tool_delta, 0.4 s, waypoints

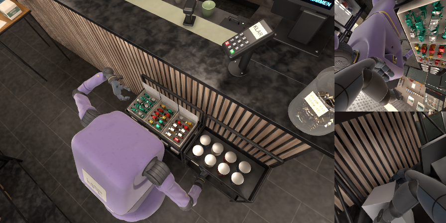R 137 1577 270, -15 36 92, 98 -6 18, 83, tips 17 -11 104, 26 90 107, 7 90 107. L -351 1033 606, 90 -17 -41, 30 -47 83, 34, tips 17 -16 105, 26 -65 107, 7 -65 107. Camera 1889, -9 91 41, 100 10 0

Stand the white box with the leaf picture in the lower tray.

R497500472500500501500t500501501i500500500m500500500 L500500500500500500501t500500500i500499500m500500500
